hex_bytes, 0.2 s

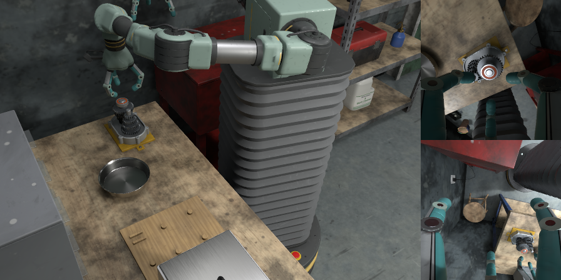R -207 625 1451, 0 100 0, 26 0 -97, 142, tips 0 -82 147, 71 41 147, -71 41 147. L -277 747 1120, 0 100 0, -54 0 84, 59, tips 0 37 139, 33 -19 139, -33 -19 139. Base. Camera 1812, 1 65 76, 100 -1 0

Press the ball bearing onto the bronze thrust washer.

8008008008008008000008008008008008008008008008006B07F9675800800800944800800800800800800800800800800800800
